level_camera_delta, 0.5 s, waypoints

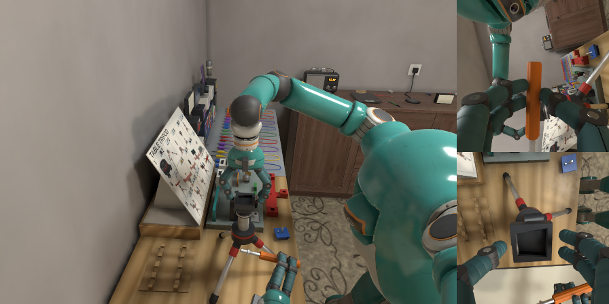R 51 473 650, 4 100 2, 100 -3 -7, 63, tips 0 -41 146, 12 39 146, -12 39 146. L 129 538 485, 33 -10 94, -26 94 19, 11, tips 0 15 145, 12 -13 146, -12 -12 146. Base. Camera 747, 1 47 88, 100 -1 0

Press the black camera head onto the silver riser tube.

R500493499497500505476t500510500i500491500m500491500 L500500500500500500489t500467481i500525488m500527485 B500500500
